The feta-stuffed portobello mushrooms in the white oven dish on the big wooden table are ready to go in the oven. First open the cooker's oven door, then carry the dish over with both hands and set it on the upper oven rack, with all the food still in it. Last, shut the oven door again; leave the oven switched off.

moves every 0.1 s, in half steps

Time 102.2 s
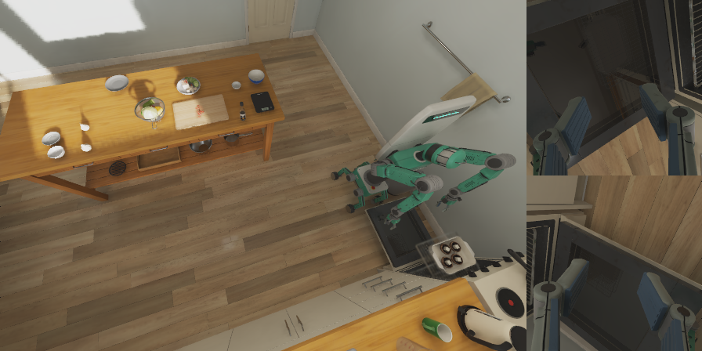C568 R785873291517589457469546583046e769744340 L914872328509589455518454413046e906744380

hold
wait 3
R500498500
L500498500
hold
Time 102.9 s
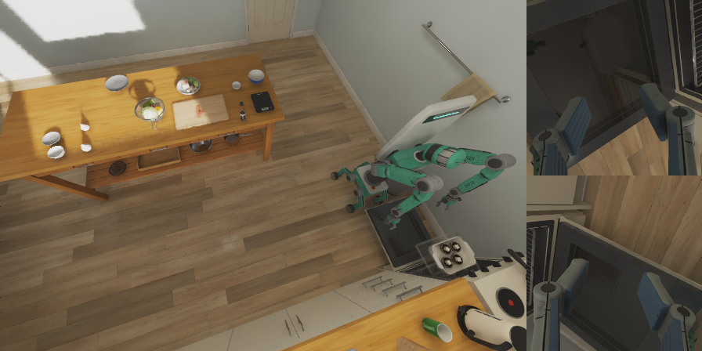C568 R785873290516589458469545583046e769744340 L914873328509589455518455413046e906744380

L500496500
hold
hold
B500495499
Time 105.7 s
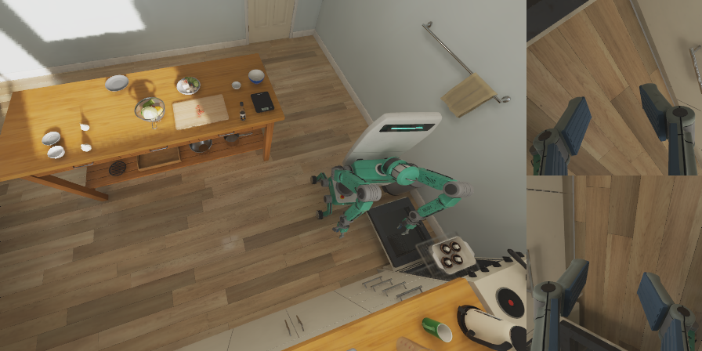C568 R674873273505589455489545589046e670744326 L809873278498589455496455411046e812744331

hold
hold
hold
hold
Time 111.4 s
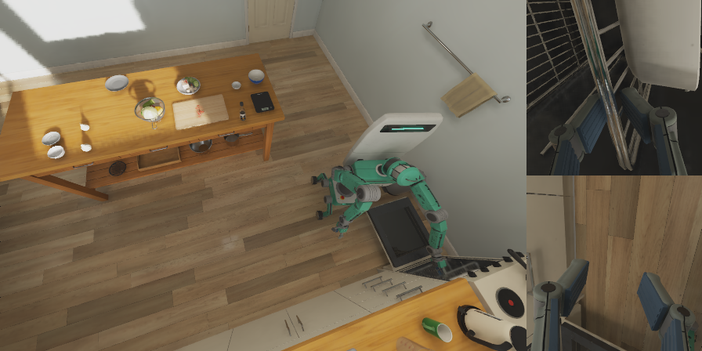C568 R673873273505589455490546588046e669744325 L882890194527530408508404472014e843820305

L502496500
hold
L502496500502500500532
hold
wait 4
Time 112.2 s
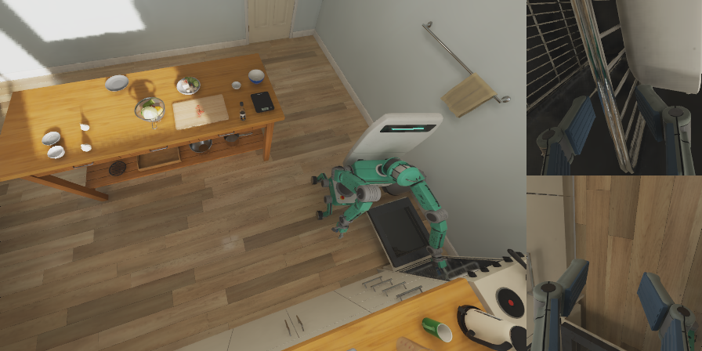C568 R673873273505589455490545589046e669744325 L883890193527530408509405471046e844821305

hold
hold
L496492507
L489484534
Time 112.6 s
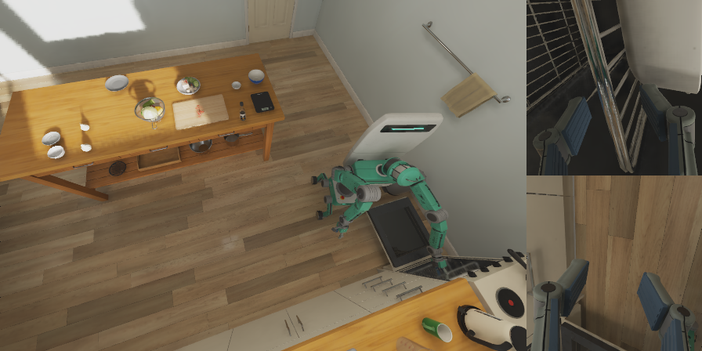C568 R673873273505589455490545588046e669744325 L883890194526531409509405471046e844820305

Re498504498 L480472567e513412505
L473464592e516396512
L470468602502500500500e517404518
L480488606504500501500
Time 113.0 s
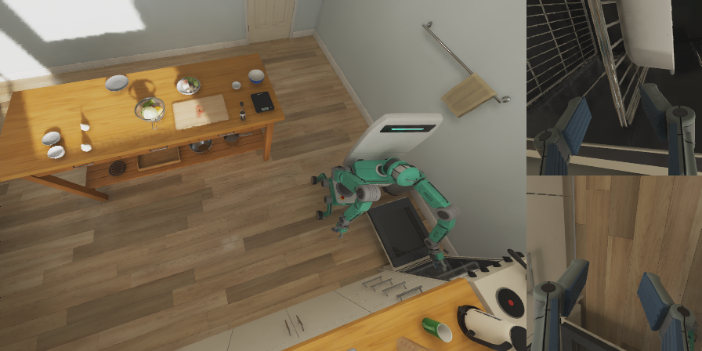C568 R673873273505589455490545589046e669744325 L878885211527531409509405470046e846799307

L488510606506500501500
L496528607508500502500
L498536606509500504500
L500540606509500504500e531498517
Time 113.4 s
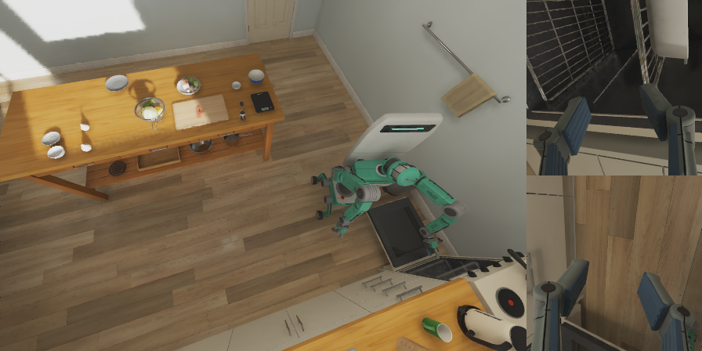C568 R673873273505589455490545588046e669744325 L877890233526536411510407465046e850791311

L501538604510502502500e531502517
L501540604510500502500e528508514
L499540604510500502500e528512514
L500540606510500502500
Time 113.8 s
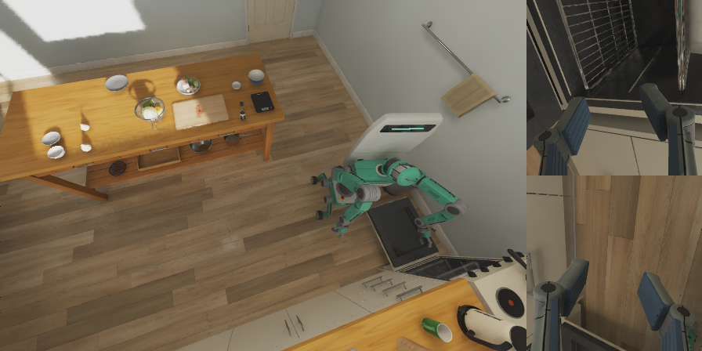C568 R673873273505589455490545588046e669744325 L877899255526543413512410459046e857792315

L501538604509500504500
L501538604509500504500
L501540604510500502500e528530512
L501540604510500502500e532536515
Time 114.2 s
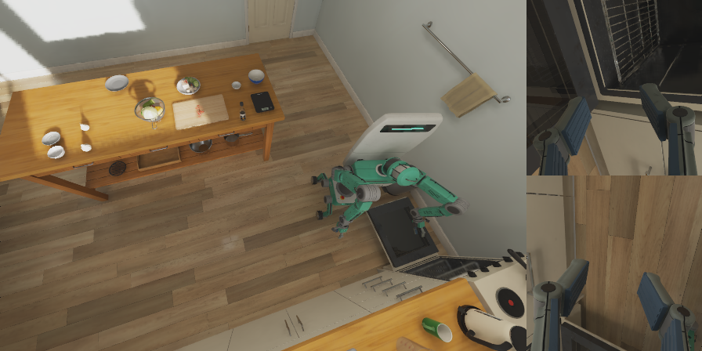C568 R673873273505589455490545588046e669744325 L877908277525550417514413452046e862796317

L499538602509500504500e531540517
L501538604509500504500e529542516
L501538604510500502500e529548518
L499540604510502502500
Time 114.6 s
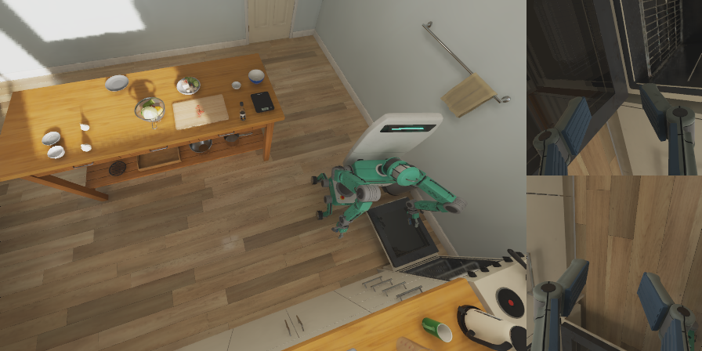C568 R673873273505589455490545588046e669744325 L877917299523556421516417446046e869805321

L499542602510502502500
L498544600510500502500
L495546601510500502500
L494546599509500504500e523566527
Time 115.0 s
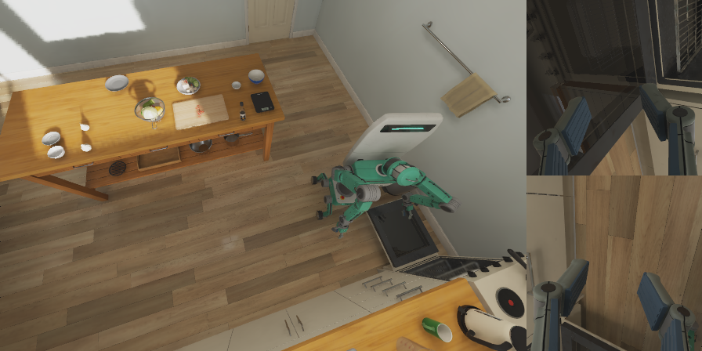C568 R673873273505589455490545588046e669744325 L877927321522562425517421440046e874818325

L494548599511500504500e522568533
L494548599512500502500e517570534
L493548601512500502500e513570533
L493548601511500504500e511570537
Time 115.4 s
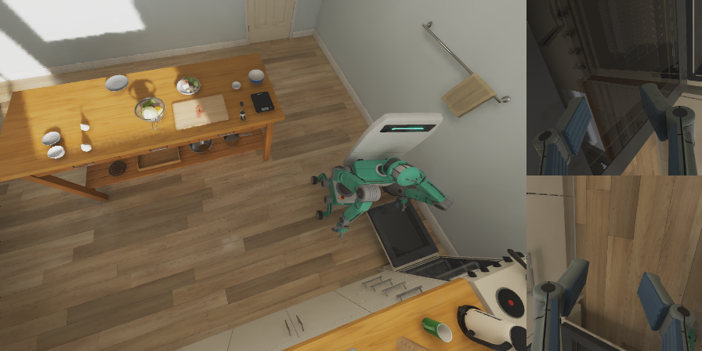C568 R673873273505589455490545588046e669744325 L876938342521568430519427434046e878832332

L494548599511500504500e508570540
L492552596
L491558590500500500500
L491568582491500496500
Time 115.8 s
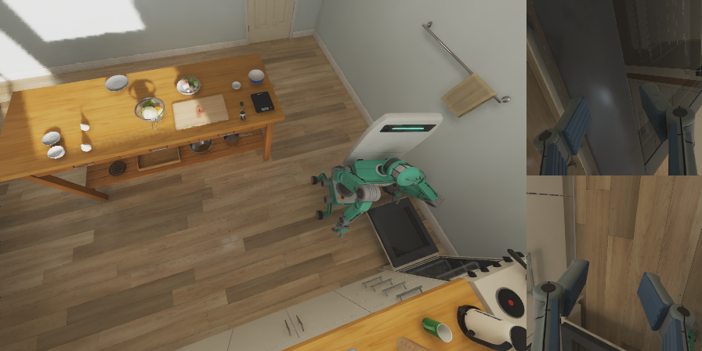C568 R673873273505589455490545588046e669744325 L874950362519571433520430432046e879850342

L491576572481500494500
L491580563473500492500
L490578555471500492497
L493572535469500491500
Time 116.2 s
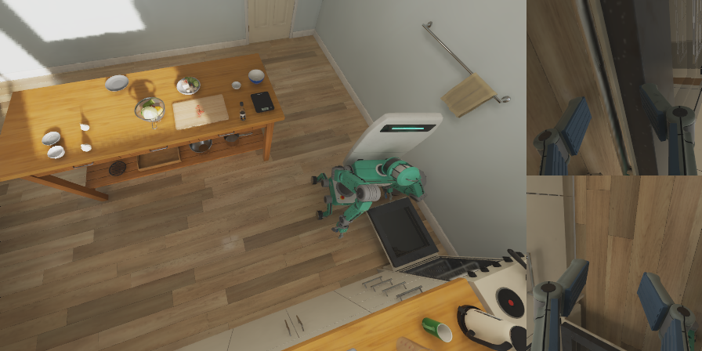C568 R673873273505589455490545588046e669744325 L872967375523557421516418446046e870875361

L498562512469500490496
L503556496469500490500
L504550493471500490500
L502544492475498493500
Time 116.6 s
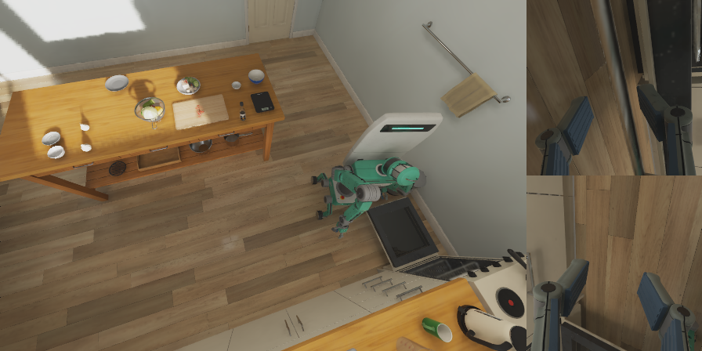C568 R673873273505589455490545588046e669744325 L873980376525535410510406467042e857890378

L502534492481498494500
L501516494
L500504498498500498497
L500498498
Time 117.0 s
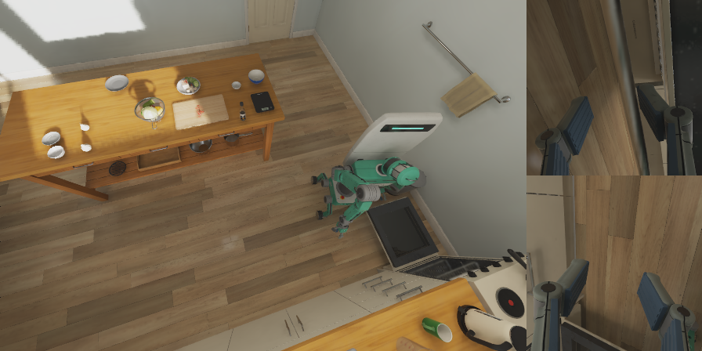C568 R673873273505589455490545588046e669744325 L873985375527526407507403475042e849895388

hold
hold
hold
L509498467498500500500
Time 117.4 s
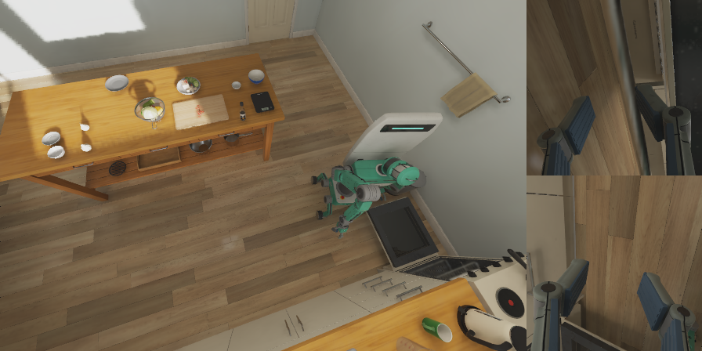C568 R673873273505589455490545588046e669744325 L873985375527526407507403475039e850895387

L518498434
L523500421498500500500
L521504431
L516506442
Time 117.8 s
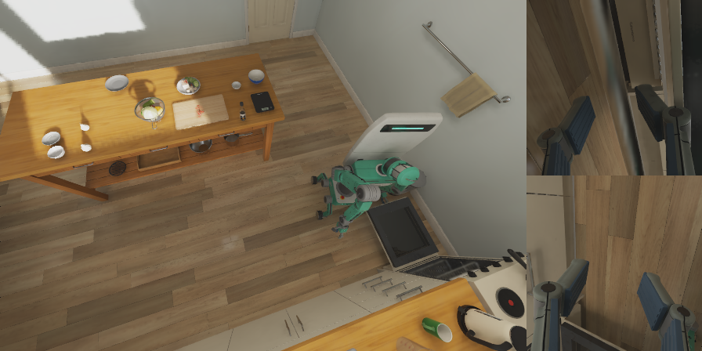C568 R673873273505589455490545588046e669744325 L877986361527525407507403476039e851894380

L512506451
L514502452
L512504464500500500461
L506502483
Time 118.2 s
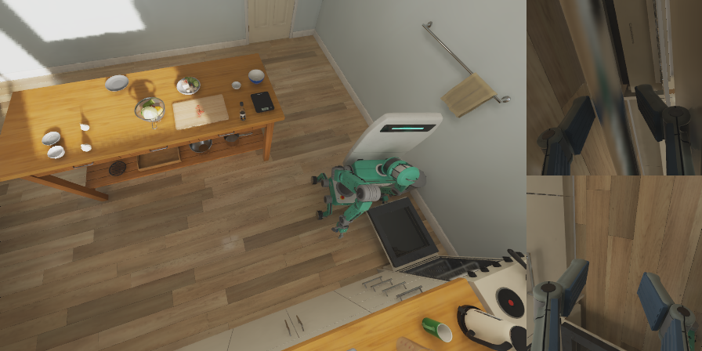C568 R673873273505589455490545588046e669744325 L880988352527524407507403477039e850895379

hold
hold
hold
hold
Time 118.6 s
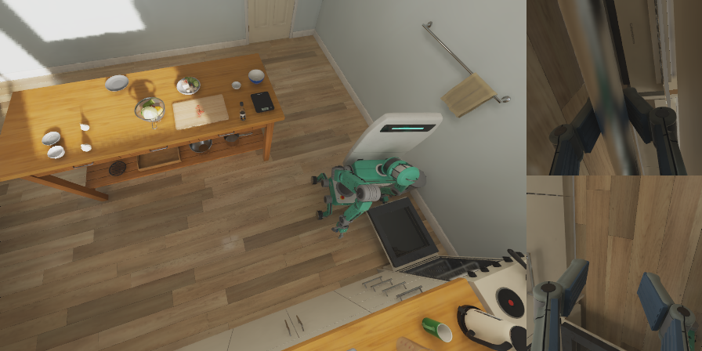C568 R673873273505589455490545588046e669744325 L880988351527525407507403476010e850895379

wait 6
L498494502
hold
hold
L500468502500500500500e535476469
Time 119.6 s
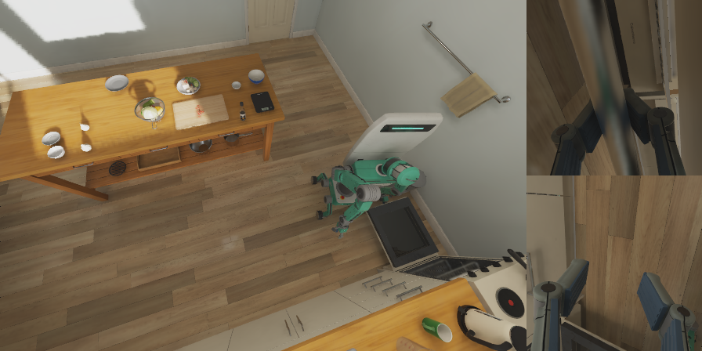C568 R673873273505589455490545588046e669744325 L880988351527525407507403476010e850894378

L500438502e562452437
L500402500502500500500e578430418
L500384498e576418422
L502374492500500500500e574412432
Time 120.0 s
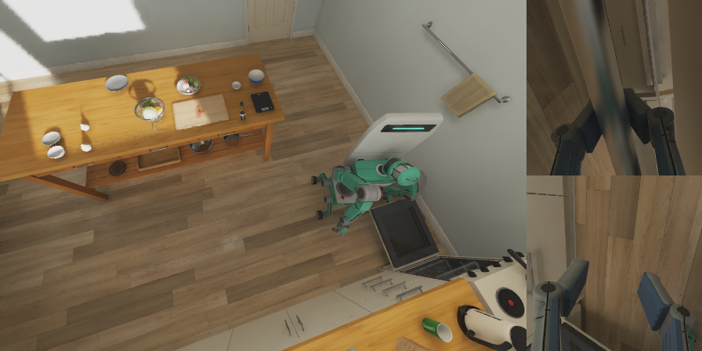C568 R673873273505589455490545588046e669744325 L880970351527529408508404473009e864881363

L502368490e569408445
L505366487498502500500e577396473
L506370483498502500500e589386506
L507374477498502500500e585380524
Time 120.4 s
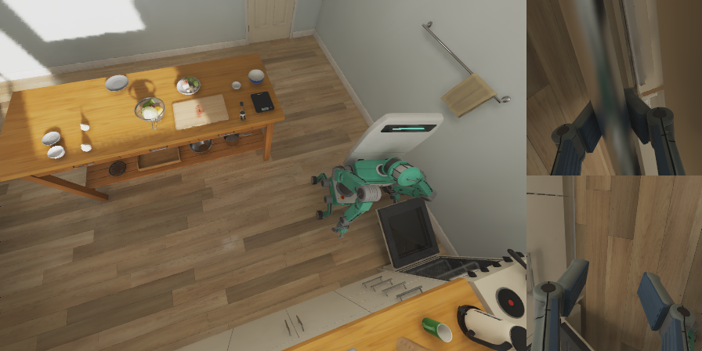C568 R673873273505589455490545589046e668744325 L881946347527532409509405470009e881859356

L508376473498502500500e568382525
L508388473498500500500e551390521
L510400473500500500500e540398525
L508406473e532402523
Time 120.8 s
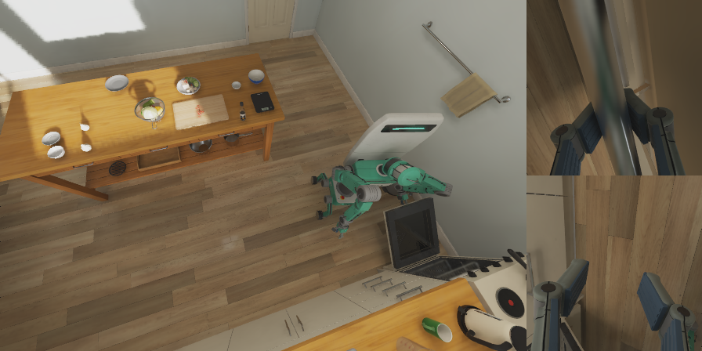C568 R673873273505589455490545589046e668744325 L883926340526534410510406467008e893834360

L508408473498500500500e513410488
L508410473500500500500e489420445
L509404465500500500500
L511394457500500500500
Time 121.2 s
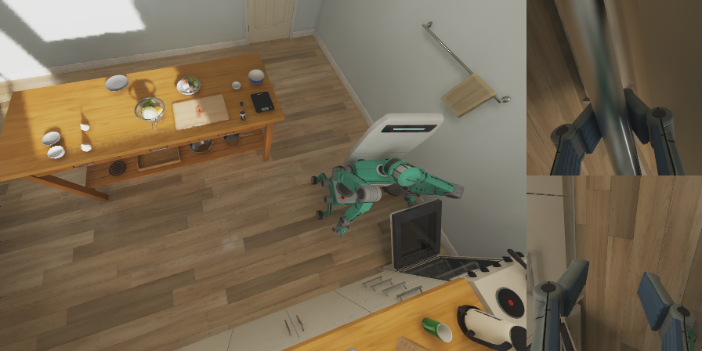C568 R673873273505589455490545589046e668744325 L885910332525538411511407464008e892816351

L515388448500500500500
L516386442498498500500
L517388438498498500500e441384451
L519388437498498498500e434380462
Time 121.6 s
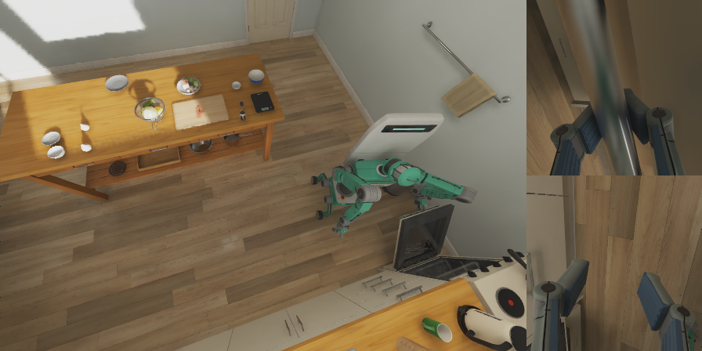C568 R673873273505589455490545589046e668744325 L889891320525542412512409460007e881792337

L521390431498498500500e430386473
L521392427e428394483
L522396425496498497500e428404491
L524400423e429414495
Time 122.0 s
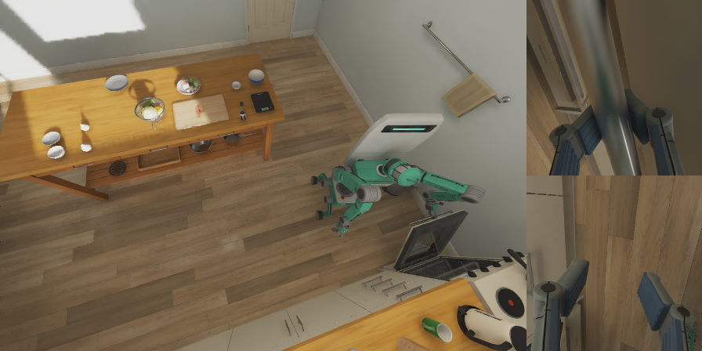C568 R673873273505589455490545589046e668744325 L893874304525543413512410459007e867771333

L525402417e434424501
L527404412
L527406408
L530410406
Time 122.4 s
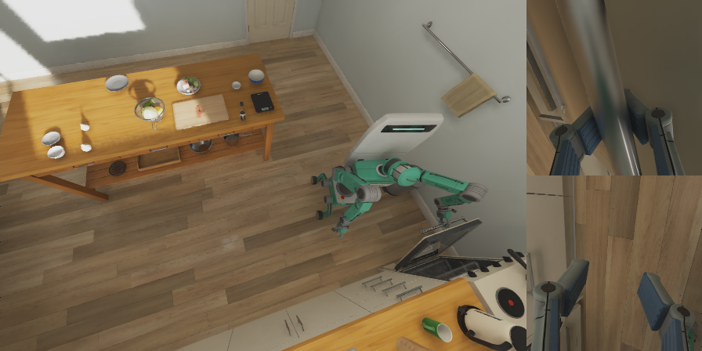C568 R673873273505589455490545589046e668744325 L899860285525543413512410458006e854758332

L530416404
L531420400e482496496
L531426398e489502494
L531432398e494510489
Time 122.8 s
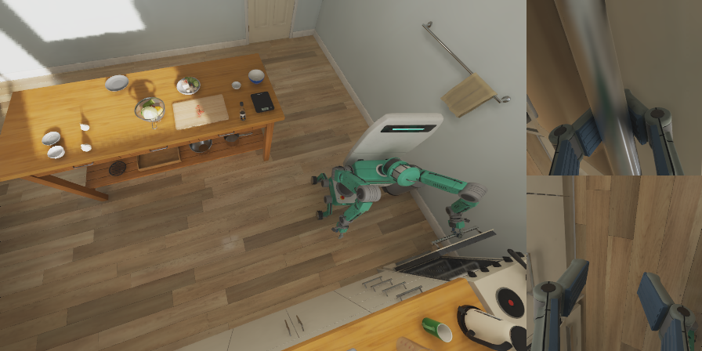C568 R673873273505589455490545589046e669744325 L905850264525542413512409459004e848755331

L532436396e499518484
L532442396e506528479
L529450410e511532478
L522458433e512528480
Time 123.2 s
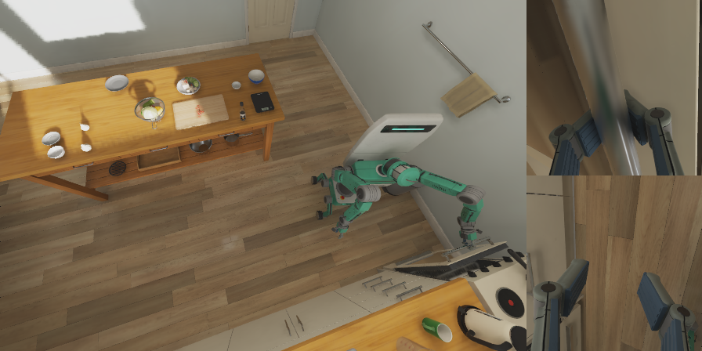C568 R673873273505589455490545589046e669744325 L911843244525542413512409459002e849759328

L519468447e515526485
L516470452
L515474456
L514476460
